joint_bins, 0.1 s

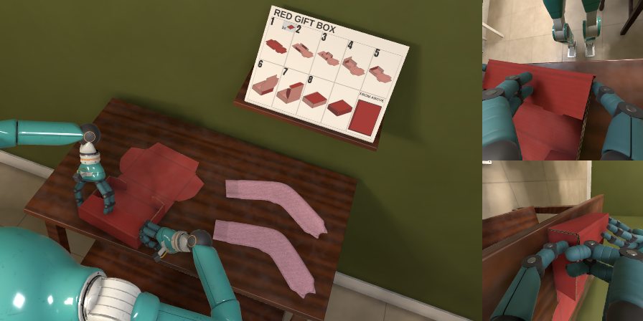R joints 30 61 -20 117 98 -55 -52, 411 -139 45, 11 80 -59, 9 59 80, 0, tips 0 0 145, 12 11 108, -12 12 108. L joints 96 46 -77 81 119 -84 -43, 446 55 68, -49 -28 -83, -1 95 -32, 90, tips 0 53 146, 12 -53 147, -12 -54 146. Torso joints 417. Base. Camera -387 -546 1455, 66 12 -74, 32 -94 13

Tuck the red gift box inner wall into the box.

128 128 128 128 128 128 128 0 128 128 128 128 128 128 128 128 128 130 123 126 122 128 123 130 151 128 128 128 128 128 128 128 128 128 128 128 128 128
